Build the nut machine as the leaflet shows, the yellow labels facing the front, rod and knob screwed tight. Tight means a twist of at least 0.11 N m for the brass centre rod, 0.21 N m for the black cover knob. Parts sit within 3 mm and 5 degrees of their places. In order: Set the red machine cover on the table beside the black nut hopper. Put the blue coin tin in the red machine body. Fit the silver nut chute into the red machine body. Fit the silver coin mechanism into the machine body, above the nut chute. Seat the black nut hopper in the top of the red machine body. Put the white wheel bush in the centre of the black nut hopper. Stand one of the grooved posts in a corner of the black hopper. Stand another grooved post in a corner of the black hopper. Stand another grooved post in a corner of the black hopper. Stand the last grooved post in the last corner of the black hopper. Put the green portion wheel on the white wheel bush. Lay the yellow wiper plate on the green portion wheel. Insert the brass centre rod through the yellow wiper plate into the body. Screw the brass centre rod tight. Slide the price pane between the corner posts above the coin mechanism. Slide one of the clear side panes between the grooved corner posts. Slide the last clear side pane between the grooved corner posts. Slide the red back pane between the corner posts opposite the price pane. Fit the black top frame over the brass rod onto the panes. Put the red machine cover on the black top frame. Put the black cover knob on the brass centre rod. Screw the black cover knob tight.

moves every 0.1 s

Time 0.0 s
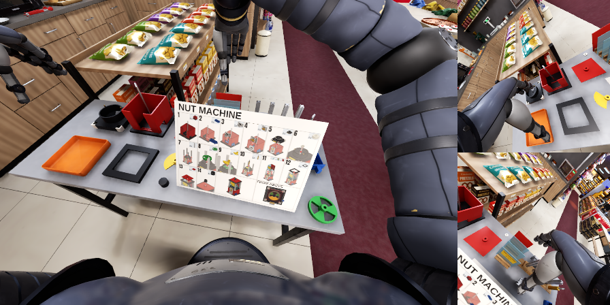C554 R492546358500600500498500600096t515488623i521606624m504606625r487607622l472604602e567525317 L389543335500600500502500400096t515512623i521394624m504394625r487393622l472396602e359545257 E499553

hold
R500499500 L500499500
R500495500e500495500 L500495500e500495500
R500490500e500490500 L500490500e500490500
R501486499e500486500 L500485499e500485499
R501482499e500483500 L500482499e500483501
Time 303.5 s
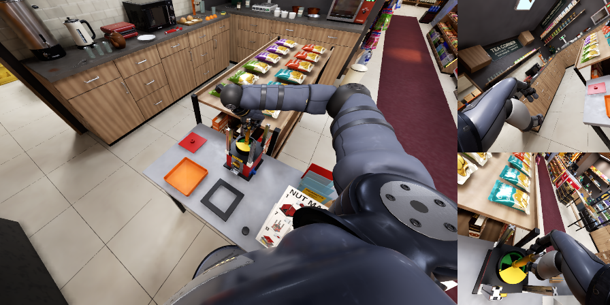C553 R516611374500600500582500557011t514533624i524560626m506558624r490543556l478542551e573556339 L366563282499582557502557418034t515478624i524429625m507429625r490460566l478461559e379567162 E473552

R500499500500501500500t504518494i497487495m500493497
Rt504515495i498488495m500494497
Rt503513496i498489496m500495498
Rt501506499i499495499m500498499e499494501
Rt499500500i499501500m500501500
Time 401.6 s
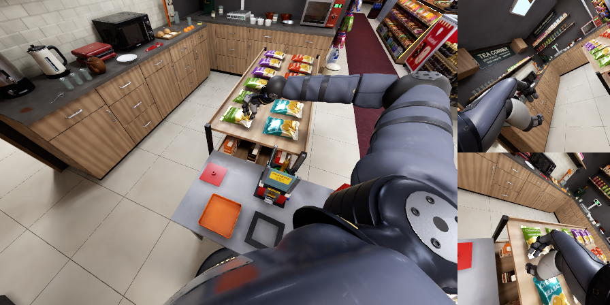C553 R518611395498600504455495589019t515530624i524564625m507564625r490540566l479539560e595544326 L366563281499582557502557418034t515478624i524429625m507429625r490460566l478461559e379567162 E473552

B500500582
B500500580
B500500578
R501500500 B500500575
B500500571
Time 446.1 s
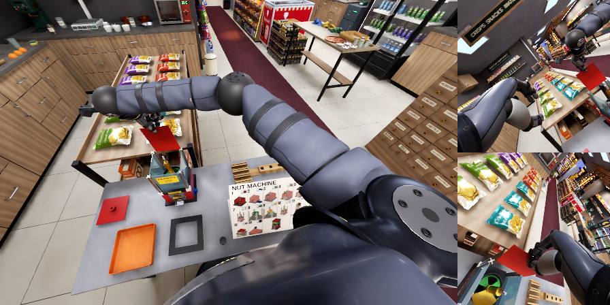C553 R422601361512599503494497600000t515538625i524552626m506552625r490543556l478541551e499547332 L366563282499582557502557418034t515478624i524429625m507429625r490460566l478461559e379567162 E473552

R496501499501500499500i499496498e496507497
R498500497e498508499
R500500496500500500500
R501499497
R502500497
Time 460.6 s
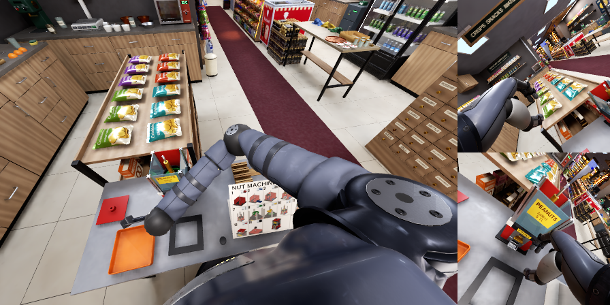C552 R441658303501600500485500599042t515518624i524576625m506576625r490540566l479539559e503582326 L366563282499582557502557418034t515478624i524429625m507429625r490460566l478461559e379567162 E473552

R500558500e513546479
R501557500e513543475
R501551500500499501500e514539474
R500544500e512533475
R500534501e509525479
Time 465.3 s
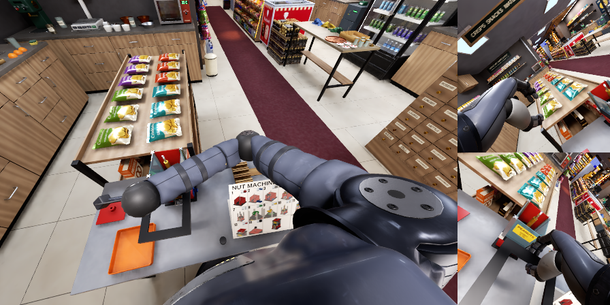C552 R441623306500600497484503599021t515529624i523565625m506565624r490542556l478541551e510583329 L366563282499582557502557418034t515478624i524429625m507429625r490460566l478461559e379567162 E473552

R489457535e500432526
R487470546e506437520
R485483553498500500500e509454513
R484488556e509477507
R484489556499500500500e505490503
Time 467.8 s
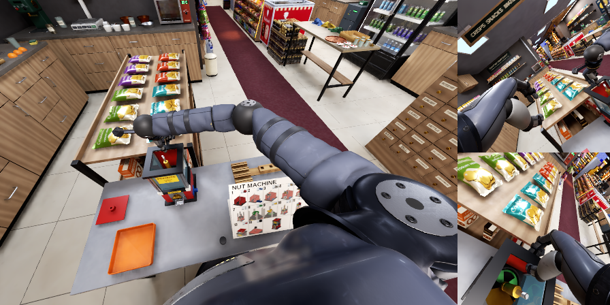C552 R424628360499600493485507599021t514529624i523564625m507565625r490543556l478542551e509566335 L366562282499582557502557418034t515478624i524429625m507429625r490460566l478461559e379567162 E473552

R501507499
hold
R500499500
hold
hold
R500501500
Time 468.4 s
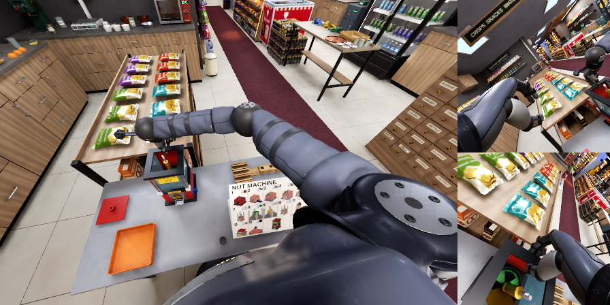C552 R424630360499600493485507599021t514529624i523564625m507565625r490543556l478542551e509567335 L366562282499582557502557418034t515478624i524429625m507429625r490460566l478461559e379567162 E473552

R501503500
R501503500
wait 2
R500502500
R500503500
R501503500t502511498i500495499
R501503500
hold
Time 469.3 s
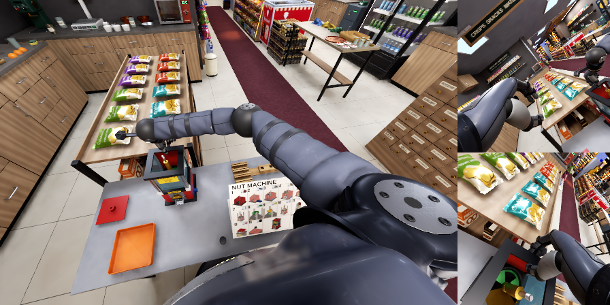C552 R424631360499600493485507599021t515529624i524564625m507565624r490543556l478541551e509568335 L366562282499582557502557418034t515478624i524429625m507429625r490460566l478461559e379567162 E473552

hold
R500501500t501508498i500497499m499497500
R500500500t500503499i500499500m500499500
R500500500500500500500t500499500i500501500m500501500
Rt500498500i500502500m500502500
Rt500497500i500503500m500504500
Rt500496500i500504500m500504500
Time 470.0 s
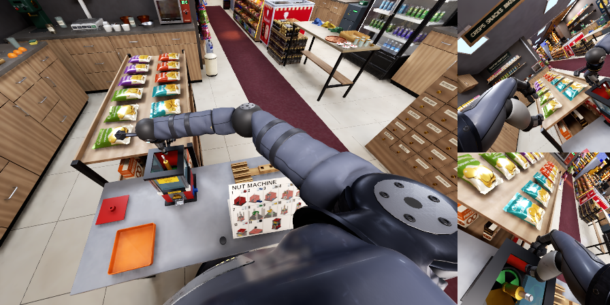C552 R424631360499600493485507599026t514526625i524566625m506567625r490543556l478542551e509568335 L366562282499582557502557418034t515478624i524429625m507429625r490460566l478461559e379567162 E473552

Rt500494500i500506500m500505500r500498503l500500503
Rr500497504l500499503
Rr500498506l501498506
R500498500t501499500m500501501l500499503
R500489500i499501500
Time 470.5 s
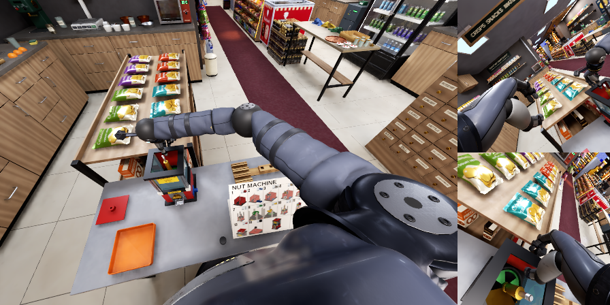C552 R424631360499600493485507599037t514520624i524572625m506572625r490540562l479540556e509568335 L366562282499582557502557418034t515478624i524429625m507429625r490460566l478461559e379567162 E473552

R501478500r500500502l500500502
R502468500501499500500r500500502
R506462499502498500500r500500502e509479508
R523461500504496500500r500500502l500500501e526478514
R540465501506493501500l500500501e545482518
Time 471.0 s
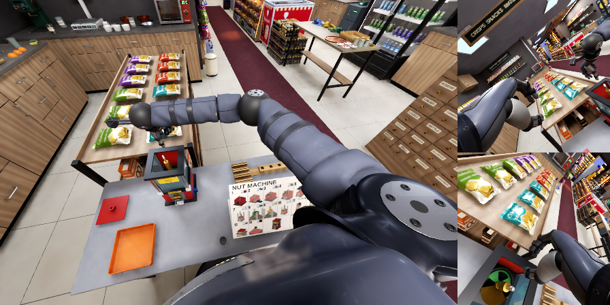C552 R428614360499600497482503598037t515520624i523573625m506573626r490540565l478540558e515560339 L366563282499582557502557418034t515478624i524429625m507429625r490460566l478461559e380567162 E473552

R550469502508490502500e557484517
R555472502509489502500e564483513
R556473502509489502500l501499501
R555474501509489503500
R554474501510488503500
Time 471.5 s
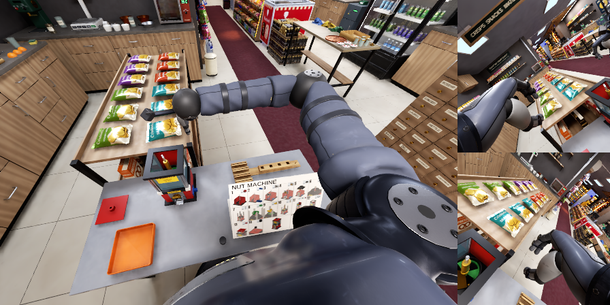C553 R456597361492599513464485592037t515520624i523573625m506573626r490540566l479539560e550551344 L366561282499582557502557418034t515478624i524429625m507429625r490460566l478461559e379566162 E473552

R556476501510487504500
R557476501509487505500e578492475
R557476502509488505500e577491466
R556475502509488505500
R555476501508487506500
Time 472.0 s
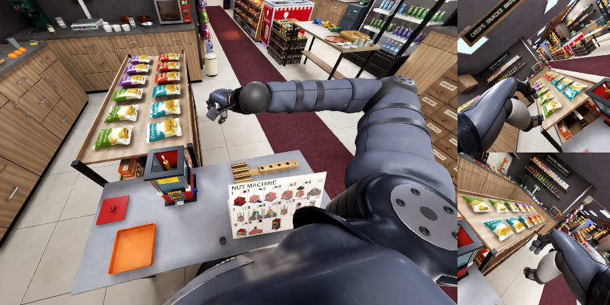C553 R486584363479594528446465576037t515520624i523573625m506573626r490540566l479539560e591548329 L366563282499582557502557418034t515478624i524429625m507429625r490460566l478461559e379567162 E473552

R555475502508488506500
R555476502508489506500
R552478502506490506500
R548479503505491506500
R544480504504492505500e521502453
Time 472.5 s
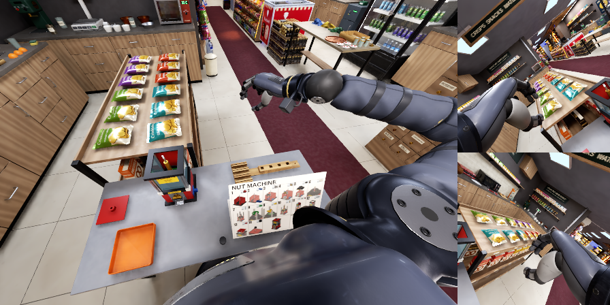C552 R515571364462586534437449558037t515520624i523573625m506573626r490540566l479539560e619548296 L366563282499582557502557418034t515478624i524429625m507429625r490460566l478461559e379567162 E473552

R541482504504494504500e514504461
R534484502503495503500
R525488501501497502500
R515493500
R506497500
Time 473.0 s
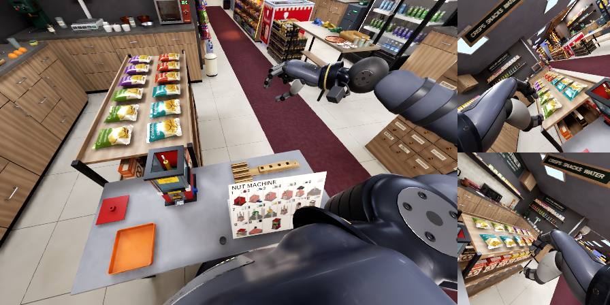C552 R531563365455582535436443551037t515520624i523573625m506573626r490540566l479539560e623550281 L366562282499582557502557418034t515478624i524429625m507429625r490460566l478461559e379567162 E473552

hold
hold
hold
hold
B500500499
B500500489
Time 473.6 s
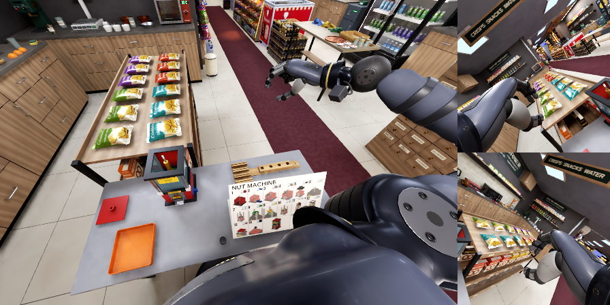C552 R531563365455582535436443551037t515520624i523573625m506573626r490540566l479539560e624550281 L366563282499582557502557418034t515478624i524429625m507429625r490460566l478461559e379567162 E473552

B500500472
R502500500 L501500501 B500500455
B500500444
L502499502 B500500441
B500500445
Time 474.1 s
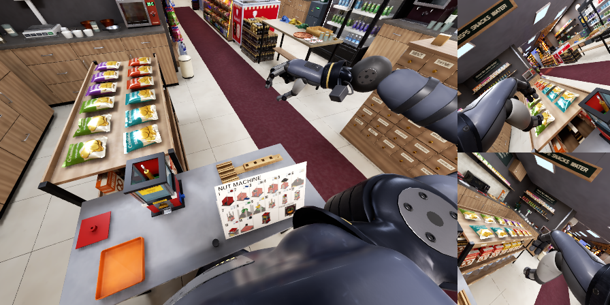C553 R532563365455582535436443551037t515520624i523573625m506573626r490540566l479539560e624550280 L367563282499582557502557418034t515478624i524429625m507429625r490460566l478461559e379566162 E473552

B500500457
B500500473
L498500498
R497500500 L498500497
R498500500 L499500498
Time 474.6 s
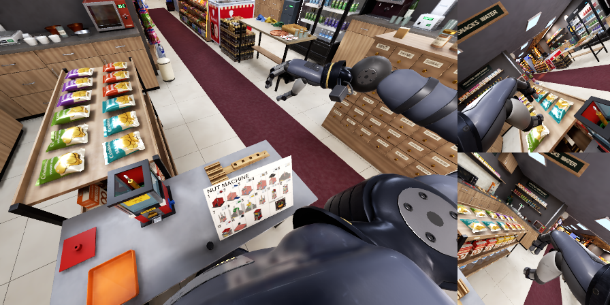C552 R531563365455582535436443551037t515520624i523573625m506573626r490540566l479539560e624550281 L366562282499582557502557418034t515478624i524429625m507429625r490460566l478461559e379567162 E473552

hold
hold
hold
E512500
E536500
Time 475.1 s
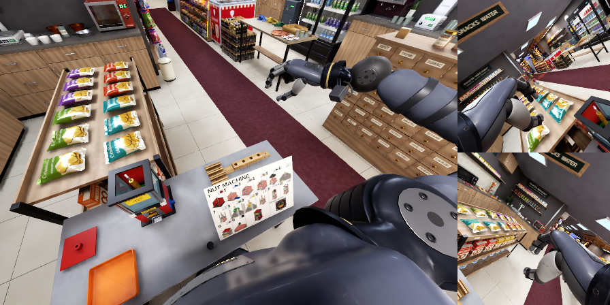C552 R533563365456582535436443552037t515520624i523573625m506573626r490540566l479539560e624550280 L367562283499582557501557418034t515478624i524429625m507429625r490460566l478461559e378567163 E474552

E568500
E600500
E626500
E641500
E645500
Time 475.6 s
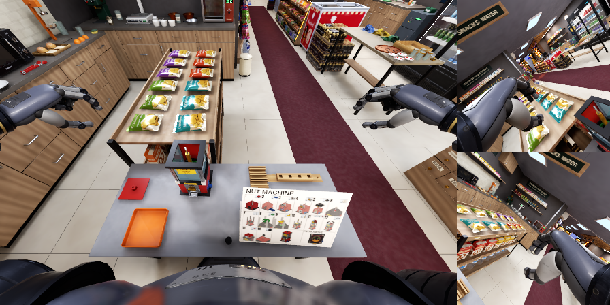C552 R595563327480582553471443577037t515520624i523573625m506573626r490540566l479539560e630550207 L410562341528582550460557429034t515478624i524429625m507429625r490460566l478461559e359567232 E505552

E636500
E616500
E587500
E552500
hold
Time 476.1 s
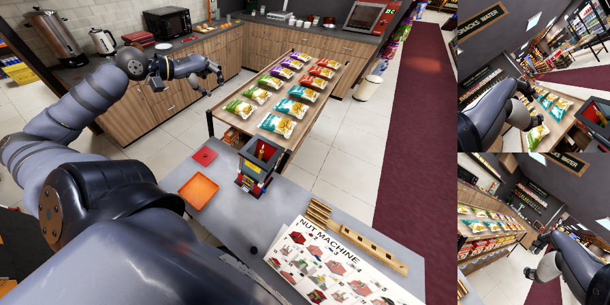C552 R631563256513582555519443580037t515520624i523573625m506573626r490540566l479539560e593550136 L486563370551582525427557463034t515478624i524429625m507429625r490460566l478461559e382567308 E538552

hold
hold
hold
hold
hold
L498510503500499500500t500504500i500496500m500496500
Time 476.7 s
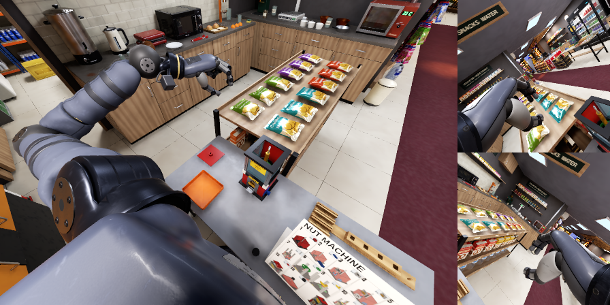C552 R632563251514582555522443579037t515520624i523573625m506573626r490540566l479539560e590550133 L490563370552582524426557466035t515478624i524428625m507428625r490460566l478461559e385567311 E540552

L495522506500496501500
L492534510499490503500
L491543512497484504500e499511490
L491549513496480505500e503520492
L491550515496477506500e506525495
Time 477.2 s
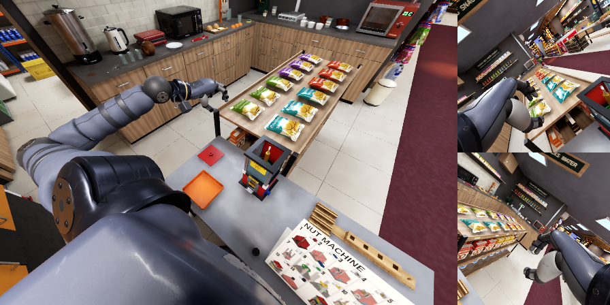C552 R632563251514582555522443579037t515520624i523573625m506573626r490540566l479539560e590550133 L485585377539587531434550444042t515482624i524425625m507425625r490460566l478461559e384573307 E540552

L490552516495474506500
L490554516494471506500
L490554517493469505500
L490552518492469505500
L489551518492469504500
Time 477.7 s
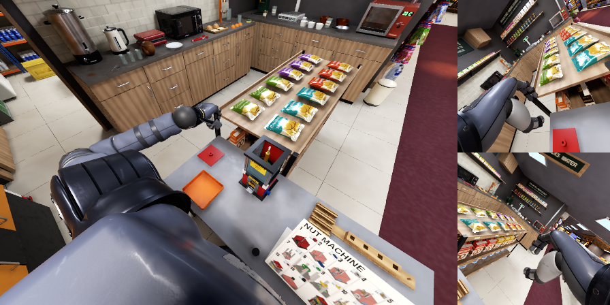C552 R632563251515582555522443579037t515520624i523573625m506573626r490540566l479539560e590550133 L478615386512594533471535411042t515482624i524425625m507425625r490460566l478461559e393587310 E540552

L489551517492469503500
L490551517491469502500
L490551517490469501500
L489553517491469500500
L489554517491469499500
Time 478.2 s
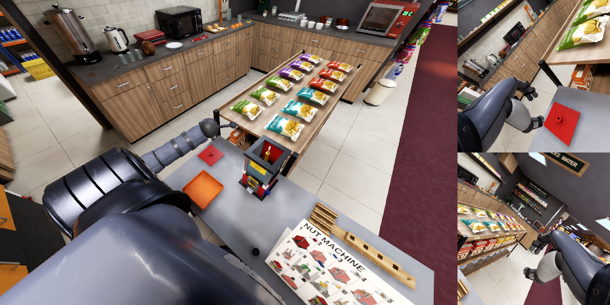C552 R632563251514582555522443579037t515520624i523573625m506573626r490540566l479539560e590550133 L472644395496598518527518405042t515482624i524425625m507425625r490460566l478461559e415608312 E540552

L488556517491470497500e543522505
L487557518492471496500e542515507
L486558517493473496500e542511508
L487558516494475496500e542506510
L490554512496480497500e536503510
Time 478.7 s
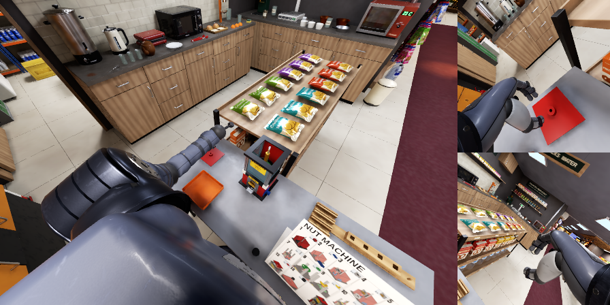C552 R632563251515582555522443579037t515520624i523573625m506573626r490540566l479539560e590550133 L466675404498600502570503429042t515482624i524425625m507425625r490460566l478461559e438616316 E540552

L494548506498487497500
L497538502499493498500
L497527500
L498515499
hold
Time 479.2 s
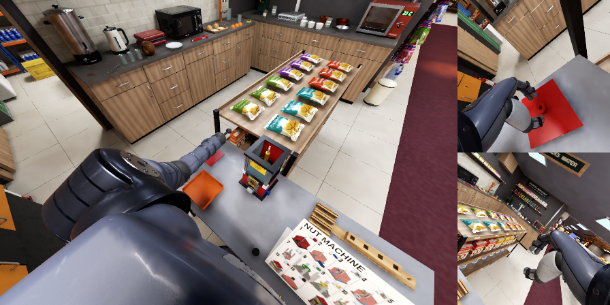C552 R632563251514582555522443579037t515520624i523573625m506573626r490540566l479539560e590550133 L465690404500600500577500436042t515482624i524425625m507425625r490460566l478461559e449616319 E540552

hold
L500507501500501500500
L500514501
L500514500
L500510500
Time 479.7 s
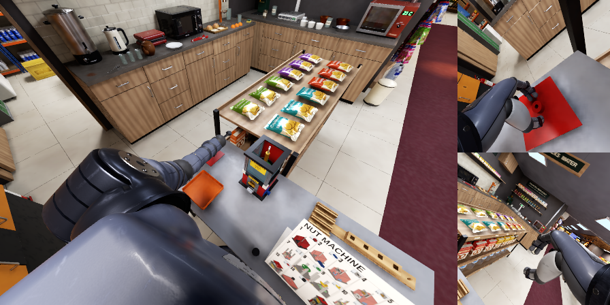C552 R632563251514582555522443579037t515520624i523573625m506573626r490540566l479539560e590550133 L465695405500600500576500435042t515482624i524425625m507425625r490460566l478461559e451615320 E540552

L500506500
L499504500
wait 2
L500500500
hold
Lt500495500i500503500m500504500
L500500500t500494500i500504500m500505500
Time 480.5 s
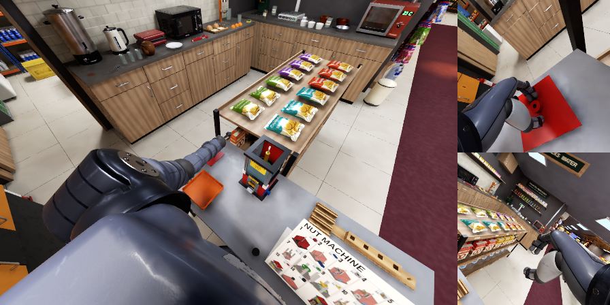C552 R632563251514582555522443579037t515520624i523573625m506573626r490540566l479539560e590550133 L465696405500600500576500435041t515481624i524425625m507426625r490460566l478461559e452615321 E540552

hold
Lt500496500i500504500m500505500
Lt500496500i500504500m500505500
Lm500505500
Lt500496500i500504500m500505500
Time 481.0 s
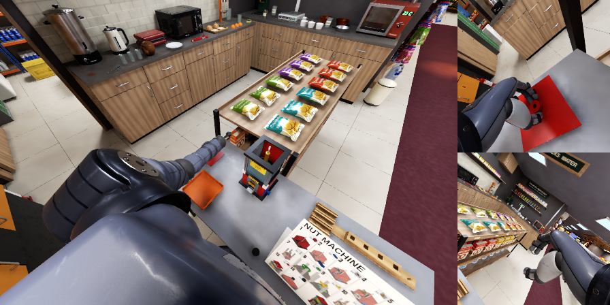C552 R632563251514582555522443579037t515520624i523573625m506573626r490540566l479539560e590550133 L465696405500600500576500435026t515474624i524432625m507434625r490460566l478461559e453615321 E540552

Lt500496500m500505500
Lt500501500i500504500m500505500
Li500504501m499500500
hold
Li500505500
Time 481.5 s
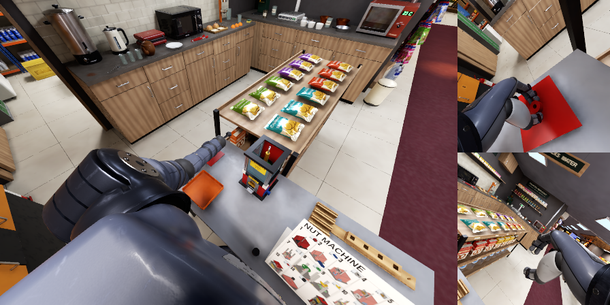C552 R632563251514582555522443579037t515520624i523573625m506573626r490540566l479539560e590550133 L465696405500600500576500435024t515475625i524437626m506436626r490460566l478461559e453615321 E540552

Lt500496499i500503499m500503499
Lt500489498i499505498m500506498r500500498l501500499
Li499505498r500500497l501500497
Lt501488497i499506498m500505498
Lt501488497r500500497l501500497
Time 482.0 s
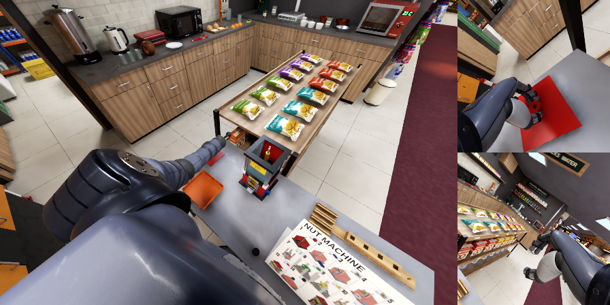C552 R632563251514582555522443579037t515520624i523573625m506573626r490540566l479539560e590550133 L465696405500600500576500435020t515473624i524438625m506438625r490460563l479461557e453615321 E540552

Lm500506498r500500497
Ll500500498
L500498500r500500497l500500498
L500489500
L500477501500501500500t501487497i498507498r500499497l500499498
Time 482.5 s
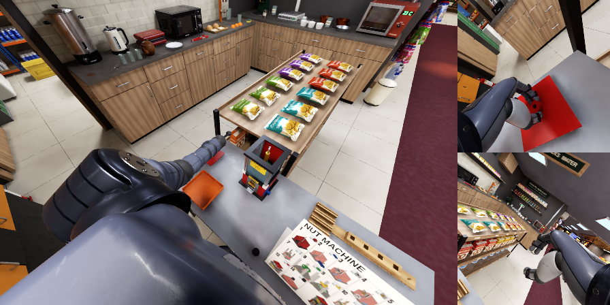C553 R632563251514582555522443580037t515520624i523573625m506573626r490540566l479539560e590550133 L465693404500600500576500435020t515473624i524438625m506438625r490460559l479460554e451615320 E540552

L500463500500504500500t501486496m500507497l500499498
L500452500500507500500t501485496i498508498r500499498
L499444500500510500500t501483495i499509497m500508496r500499498l500499499e469496497
L500441500499513500500l500499499e467491500
L500439500499515500500r499499499e468489503
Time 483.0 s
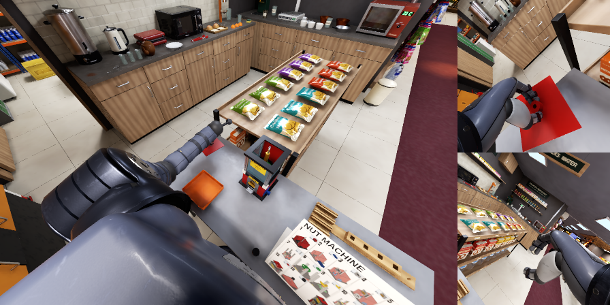C552 R632563251514582555522443579037t515520624i523573625m506573626r490540566l479539560e590550133 L465666405500600500563500422019t515473624i524439625m507438625r490458556l478459551e436615318 E540552

L500439500500516500500m499508497r499498499e471487505
L500439500500518500500e473483507
L501438500499519500500e475481509
L504438498499519500500e478480511
L507439495500519500500e482479512
